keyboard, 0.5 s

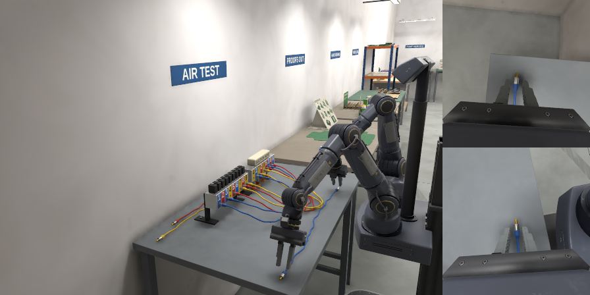R 589 699 1694, 25 91 34, 81 0 -59, 24. L 183 697 999, -22 91 -36, -86 0 51, 24. Base. Camera 746, -1 27 96, 100 4 0

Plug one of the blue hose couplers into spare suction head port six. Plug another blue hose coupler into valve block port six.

R> f30 w1 e1 L> f30
